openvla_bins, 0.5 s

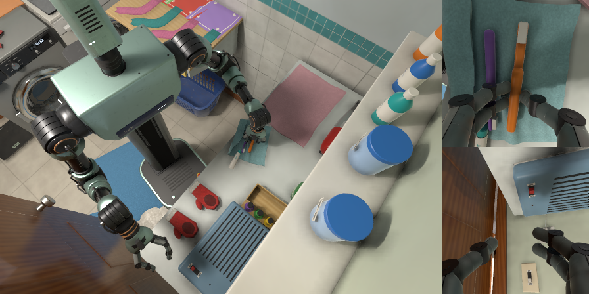R -207 385 857, 49 78 38, 76 -60 24, 45, tips 0 -32 145, 12 31 146, -12 30 146. L 158 -31 1239, 0 37 93, 95 28 -11, 10, tips 0 13 144, 12 -13 146, -12 -14 146. Base. Camera 2033, 0 -37 -93

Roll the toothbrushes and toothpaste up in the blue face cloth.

128 128 128 128 128 128 92 128 128 128 128 128 128 128 128 128 128 130 134 128 128 128 0 128 128 128 128 128 128 128 128 128 128 128 128
